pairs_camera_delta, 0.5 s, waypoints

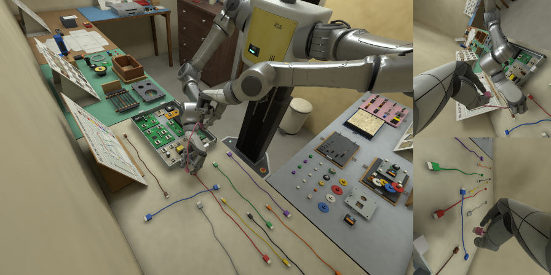R -76 125 765, -48 87 10, 81 49 -34, 18, tips 15 27 134, 17 75 135, 7 47 80, -11 43 71. L -11 -51 632, -41 77 49, 57 64 -52, 4, tips 16 -35 135, 18 -62 136, 7 -49 67, -11 -47 60. Base. Camera 760, 7 -67 -74

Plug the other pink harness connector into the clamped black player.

R: position x=+0 y=+0 z=+0 grip=-11 thumb thumb_x=+2 thumb_y=+9 thumb_z=+0 index index_x=+0 index_y=-5 index_z=+0 middle middle_x=+0 middle_y=+0 middle_z=+0 ring ring_x=+0 ring_y=-1 ring_z=+0 | L: position x=+0 y=+0 z=+0 grip=-4 thumb thumb_x=+8 thumb_y=-21 thumb_z=-7 index index_x=+3 index_y=+21 index_z=-9 middle middle_x=+0 middle_y=+0 middle_z=+0 ring ring_x=+0 ring_y=+0 ring_z=+0 | base forward=+0 left=+0 turn_left=+0.0
